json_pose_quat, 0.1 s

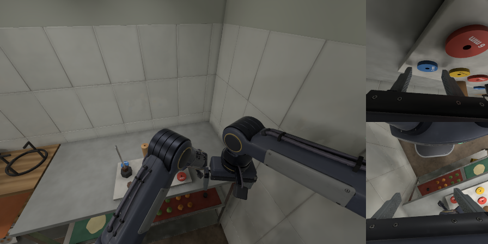R 295 -108 1121, 0 0 -100, 0 100 0, 110. L 572 69 860, 48 48 -73, -71 71 0, 62. Base. Camera 59 5 1559, 78 6 -62, 8 -100 0
{"right": {"position": [0.295, -0.108, 1.121], "rotation": [0.001, 0.000, -1.000, 0.000], "gripper": 0.110}, "left": {"position": [0.572, 0.069, 0.860], "rotation": [0.339, -0.355, 0.860, 0.142], "gripper": 0.062}, "base": [0.000, 0.000, 0.000]}

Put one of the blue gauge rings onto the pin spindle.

{"right": {"rotation": [0.000, 0.000, -1.000, 0.001]}, "left": {"position": [0.574, 0.071, 0.854], "rotation": [0.339, -0.350, 0.862, 0.142]}}
